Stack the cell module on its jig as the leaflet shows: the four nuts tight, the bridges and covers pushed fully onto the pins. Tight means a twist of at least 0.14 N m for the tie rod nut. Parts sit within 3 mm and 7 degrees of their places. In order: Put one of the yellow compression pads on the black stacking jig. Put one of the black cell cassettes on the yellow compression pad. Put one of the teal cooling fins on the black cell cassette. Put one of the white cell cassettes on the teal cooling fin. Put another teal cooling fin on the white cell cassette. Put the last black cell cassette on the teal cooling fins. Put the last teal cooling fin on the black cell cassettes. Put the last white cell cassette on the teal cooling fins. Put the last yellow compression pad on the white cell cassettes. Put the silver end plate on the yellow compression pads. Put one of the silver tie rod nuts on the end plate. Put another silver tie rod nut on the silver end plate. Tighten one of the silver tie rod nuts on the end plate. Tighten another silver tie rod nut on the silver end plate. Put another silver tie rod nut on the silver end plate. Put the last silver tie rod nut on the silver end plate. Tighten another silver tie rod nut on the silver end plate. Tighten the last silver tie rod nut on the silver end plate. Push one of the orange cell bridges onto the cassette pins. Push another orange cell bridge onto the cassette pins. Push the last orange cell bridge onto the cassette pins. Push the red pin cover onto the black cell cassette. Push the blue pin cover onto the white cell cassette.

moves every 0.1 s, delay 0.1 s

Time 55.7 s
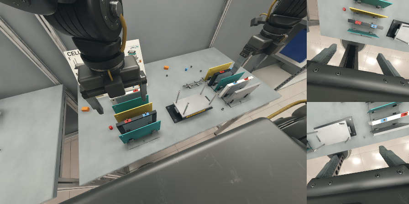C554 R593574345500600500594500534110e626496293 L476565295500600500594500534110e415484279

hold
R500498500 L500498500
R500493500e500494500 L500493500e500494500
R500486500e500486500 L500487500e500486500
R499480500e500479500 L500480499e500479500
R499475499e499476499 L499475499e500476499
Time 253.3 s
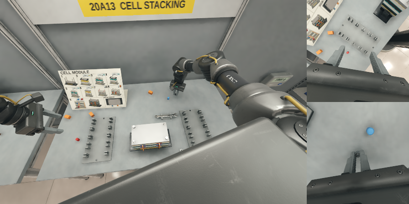C554 R545677398501600501410500544012e563574350 L398614304524595521550507414062e344533239

R498460478499464500500 L549517522493477506500e539491577
R498460475499459500500e529462500 L549519521493477505500e547494575
R497458474499456500500 L549520520493477504500e552500570
R497459474499455500500 L549521519492477504500e557505565
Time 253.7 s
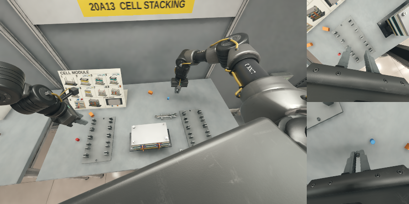C554 R544662390501600501400501496012e575558351 L417621312510598517574504433037e359530268

R498461474499456500500e521471495 L549522519492477503500e556510556
R498461474499456500500e520474494 L548523519492478502500e559513549
R498462474498455500500 L546523519492479501500e555517540
R497462475498455500500 L542521516492480501500
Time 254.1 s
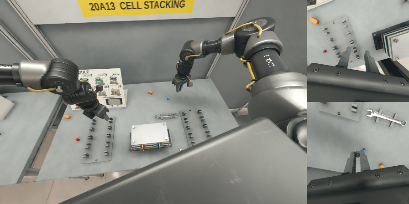C554 R543646380500600501419501441012e584546349 L436630319502600507591501458037e382533291

R497463474499455500500 L532516512494485501500
R496463474499456500500 L521510508497490501500
R496464473499456500500e513480492 L510505503
R496465474499456499500
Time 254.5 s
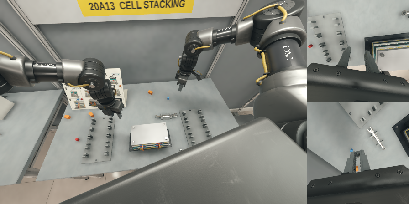C554 R541631370500600500468500405012e589534346 L448635324500600500597500476037e397539301

R497466475499456500500
R497466475499456500500 L499500500500500499500
R497467476499457500500
R498471478499461499500e502474491
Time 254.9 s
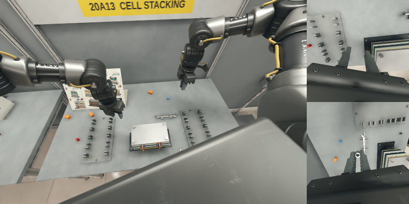C554 R540618360500600500527500404012e593526342 L448636324500600500597500476037e399540301

R498478482499470500500e500477492
R498486488499481500500
R499493495500491500500
hold
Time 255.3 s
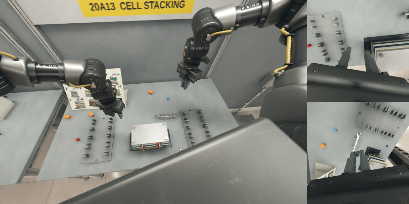C554 R539610354500600500560500420012e594518340 L448636324501600500597499476037e398540302

hold
R500500500
hold
hold
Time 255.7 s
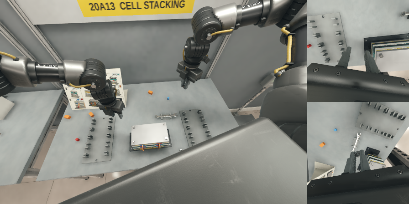C554 R539610354500600500561500420012e594518339 L448636324501600500597499476037e398540301

hold
hold
R500500499
hold
hold
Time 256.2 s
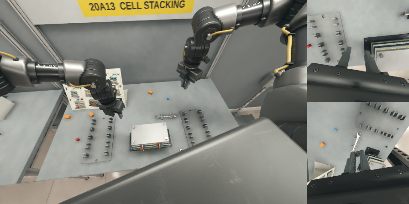C554 R539610354500600500561500420012e594518339 L448636324501600500597499476037e398540301

hold
B499500498
B497500490
B493500478
L502499499 B489500466
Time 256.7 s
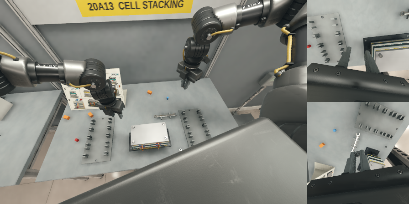C554 R540610354501600500561500420012e593518340 L448636324501600500597499476037e398540300

R503499498 B485501455
B482501445
R503499498 L502499499 B480501437
B478501431
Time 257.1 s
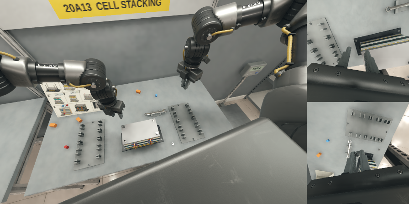C554 R540610354500600500561500420012e591518342 L448636324501600500597499476037e396540300

L500500500 B475502424
B474502420
B473502417
B472502416
